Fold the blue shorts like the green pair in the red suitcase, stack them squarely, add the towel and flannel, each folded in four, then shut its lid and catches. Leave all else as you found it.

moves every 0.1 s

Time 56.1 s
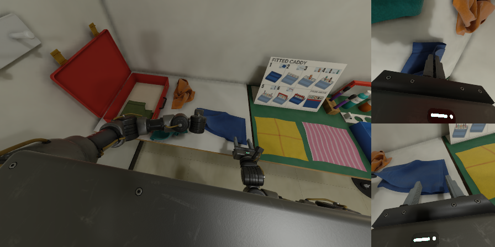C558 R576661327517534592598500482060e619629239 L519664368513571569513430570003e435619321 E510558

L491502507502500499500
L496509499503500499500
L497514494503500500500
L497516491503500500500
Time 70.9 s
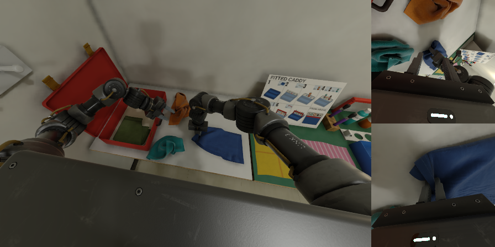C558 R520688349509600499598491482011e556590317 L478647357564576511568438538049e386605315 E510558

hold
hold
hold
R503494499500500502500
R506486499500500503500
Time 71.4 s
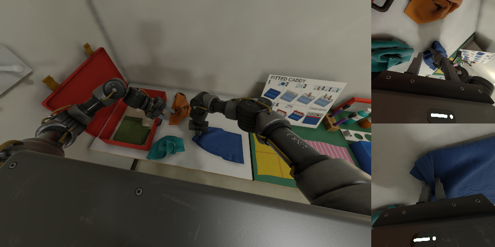C558 R521687348507600499598492482011e557590317 L478647357564576511568438538049e386605315 E510558

R510477499500500505500
R512472498501500506500
R515471497501501507500
R517472497501500508500e544482502
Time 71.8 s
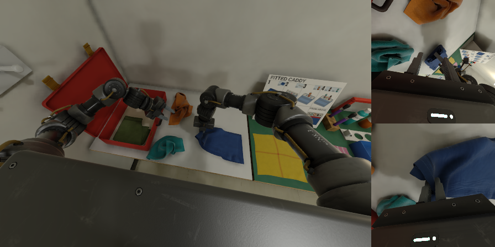C558 R526676348499600501598501482011e572585319 L478647357564576511568438538049e386605315 E510558

R520474497501500508500e546478500
R522475496501500509500e548480496
R523478495501500509500
R525478495501500509500
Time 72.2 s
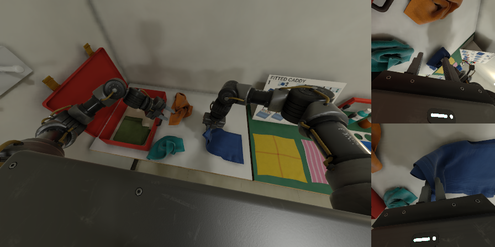C558 R535667346487599503598513482011e591578317 L478647357564576511568438538049e386605315 E510558

R525479495501500509500
R525479496501500509500
R525481496501500509500
R526482495501500509500e541498477
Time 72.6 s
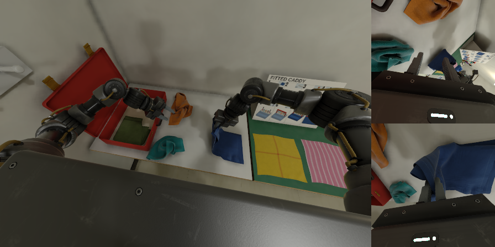C558 R545659344475597505595526482011e609575310 L478647357564576511568438538049e386606315 E510558

R527483495501500509500e540500474
R527484495501500508500e537497474
R522487496501500507500
R516491497501500505500
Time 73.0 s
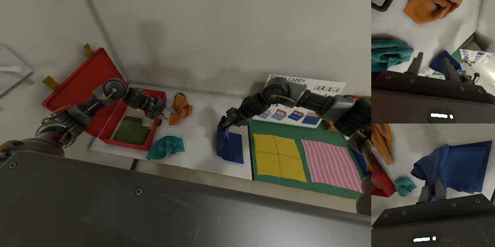C558 R555653342465593506592536483011e623574301 L478647357564576511568438538049e386605315 E510558

R508496499
R502498500
hold
hold
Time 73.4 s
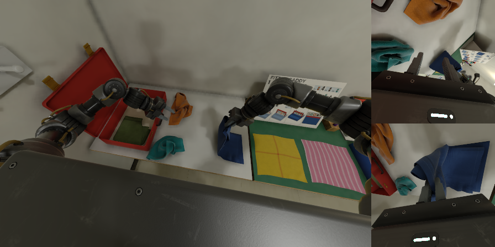C558 R556652342464593506591537483011e626574298 L478647357564576511568438538049e386605315 E510558

hold
hold
R506503499501500503500
R511506498501500505500
R518510496501500508500
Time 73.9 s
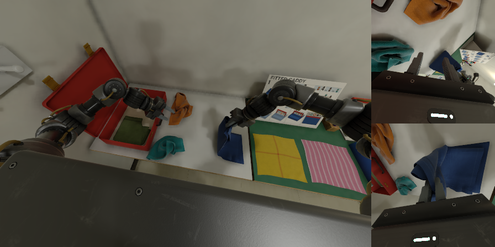C558 R558653342462592507591539483011e629575296 L478647357564576511568438538049e386605315 E510558

R521512495502500510500
R524514496502500511500
R523515496502500511500
R522515496502500510500
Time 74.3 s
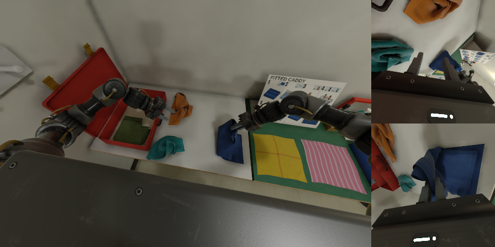C558 R567658340448585509583553485011e635579286 L478647357564576511568438538049e386605315 E510558

R522516496502501510500
R521516496502501510500
R521517496502500510500
R521518496502500510500
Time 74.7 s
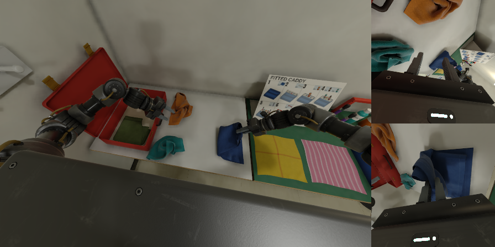C558 R576665339437576512575564486011e639584278 L478647357564576511568438538049e386605315 E510558

R521519496502500510500
R520519496502500509500
R520519497501500508500
R519519497501500507500
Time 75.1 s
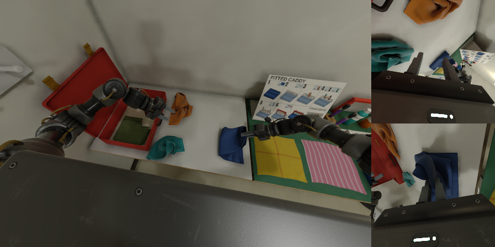C558 R584673337427567513566574488011e639589275 L478647357564576511568438538049e386605315 E510558

R518519496501500507500
R514516497501500506500
R510512498501501504500
R505506499
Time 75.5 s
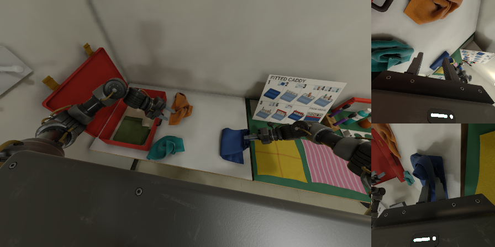C558 R590679336422561514560580489011e636593276 L478647357564576511568438538049e386605315 E510558

hold
hold
R500499500
hold
R501500500 L501500500500500500503
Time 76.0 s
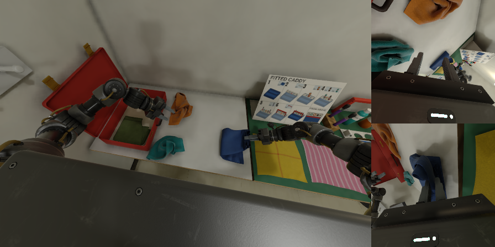C558 R591680336422561515559580489011e636593275 L478647357564576511568438538049e386605315 E510558

R505502499500499501500 L508502497501503500500
R509503499500499502500 L518505495502506500507
R511504499500500503500 L529509492502509500500
R512503499501500503527 L536511491503511500504
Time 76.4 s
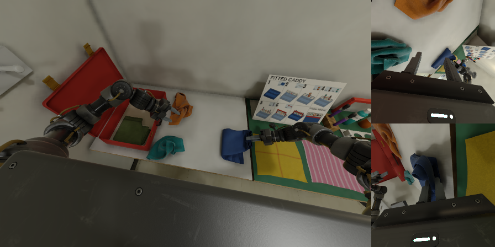C558 R594681335420558515557581489011e635594277 L487650355565576506571437530060e391607317 E510558

R512502497 L539512489504512501500
R512500497500500500500 L538511489504512501505
R516498497 L538512488504512500500
R520495497 L538512489503512500500
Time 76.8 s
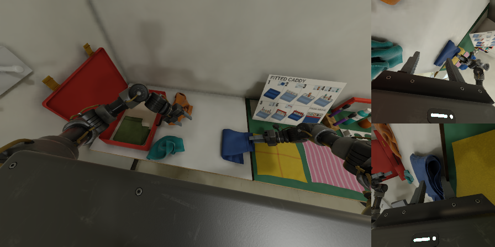C558 R600681334420558515557582490038e635594278 L502655350565576500576436514065e403611321 E510558

R525491496500500499500 L539512489503511500500
R528487495499500498500 L539512490503509500500
R530481494499500495500 L538513489503508500500
R530476494498500492507 L538512489503507500503
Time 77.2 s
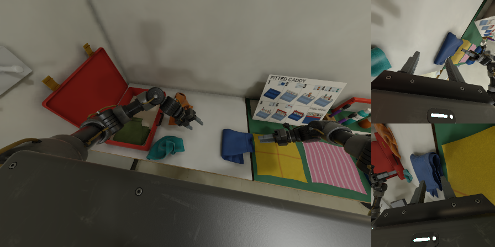C558 R610676332421560514559580489038e638588276 L516659346564576494577436503065e417614324 E510558

R526470494498500488500 L538511489503507500500
R521467496498500486510 L537512489503507500505
R516466497498500486500 L538512489503507499500
R512469498497499486500 L537512489503507499500
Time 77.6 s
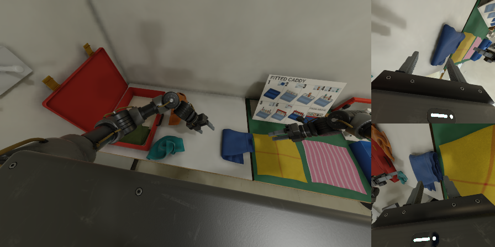C558 R620662330435575513574566486050e646574270 L533665341564576490576435491070e431616325 E510558

R508476498497499488500 L530510492502506500500
R504484499498500491500 L520507495501504500500
R502492499 L510503498501502500500
hold
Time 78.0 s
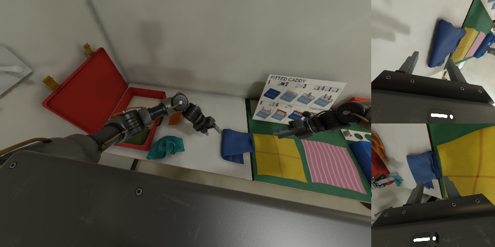C558 R621656330444582511581557485050e649567268 L541667339563577488575436486070e440616325 E510558

hold
hold
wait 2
R499500501
hold
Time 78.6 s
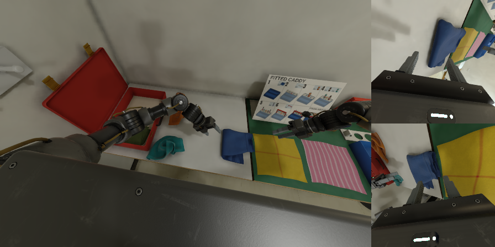C558 R621656330443582511580558485050e649567268 L541667339563577489575436486070e440616325 E510558

R499500500
hold
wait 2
B500500495
B500500481
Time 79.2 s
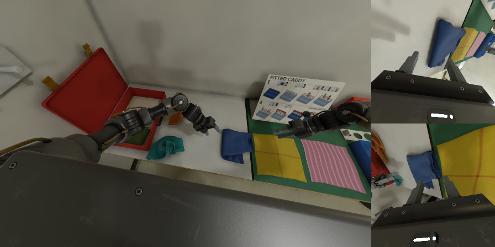C558 R621656330443582510580557485050e649568269 L541667339563577488575436486070e440616324 E510558

L501500499 B500500463
R502500498 B500500453
B500500455
B500500469
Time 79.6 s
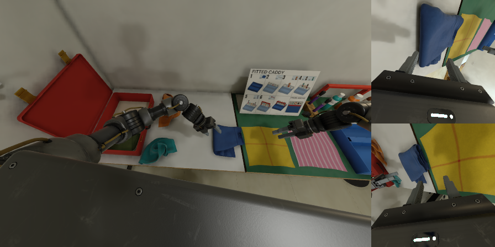C558 R621656330443582511580558485050e648567270 L541667339563577489575436486070e438616324 E510558

hold
R496499503 L496500502
hold
hold
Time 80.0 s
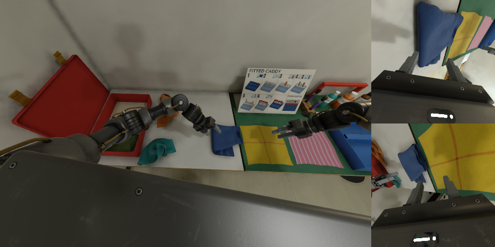C558 R621656330444582510580557485050e650568267 L541667339563577488575436486070e441616324 E510558

hold
hold
hold
hold
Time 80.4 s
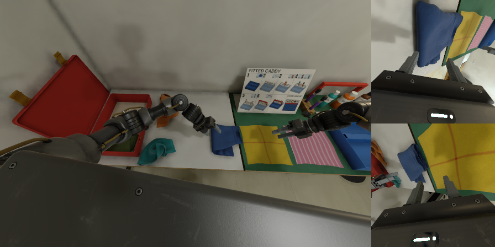C558 R621656330443582511580558485050e649568268 L541667339563577489575436486070e440616325 E510558

L500502502500499503497
L501505503501497507500
L503507504501495511500
L504510505501494513489
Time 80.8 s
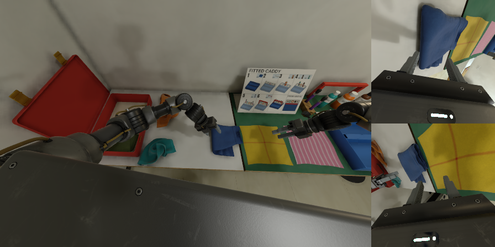C558 R621656330443582511580558485050e649568268 L542669341555583492582444489061e444614326 E510558

L504512505502494514500
L503514505502494514496
L502515503501495514500
L504516503501496513500
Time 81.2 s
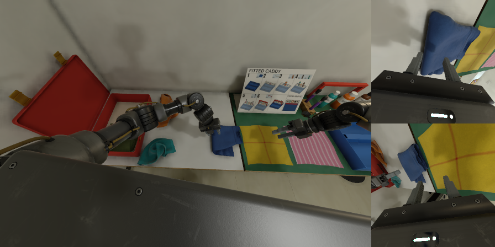C558 R621656330444582511580557485050e649568268 L543675342538592497592461495052e456609327 E510558

L505518502501497510500
L506519501501499508500
L504521501501500506500
L502520501500500504500
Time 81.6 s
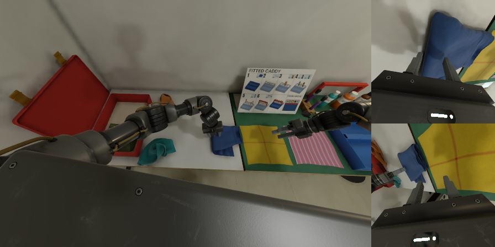C558 R621656330443582511580558485050e649568268 L545684343528596499596472496052e467607325 E510558

L500517500
L500511499
hold
L499502500
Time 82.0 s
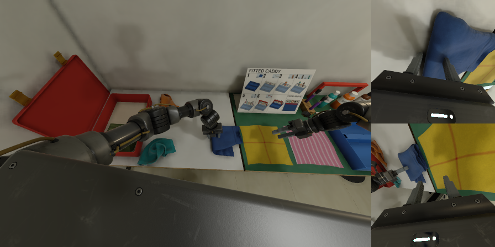C558 R621656330443582511580558485050e649568268 L545687343528596499596472496052e470607324 E510558

hold
hold
L501501500500500500493
L502501500500500500486
L503501500
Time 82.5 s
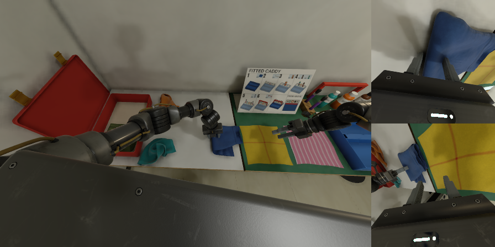C558 R621656330443582511580557485050e649568268 L546687343527596499596473496043e470607323 E510558

L504501500500500499480
L504499500
L503499499500500500490
L503499499500500500490
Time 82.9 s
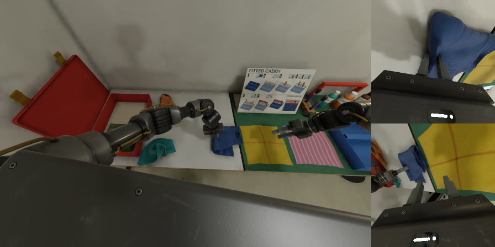C558 R621656330443582511580558485050e649568268 L547687343528596499596472496021e471607323 E510558

L502500500500500500494
L503500500
L503500500500500500492
L503500500500500500492
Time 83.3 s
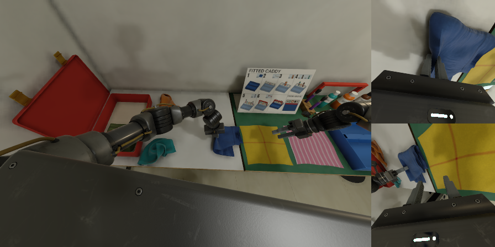C558 R621656330443582511580558485050e649568268 L548687343528596499596472496010e473606323 E510558

L503501500500500500495
L503501500500500500495
L503502499500500500495
hold
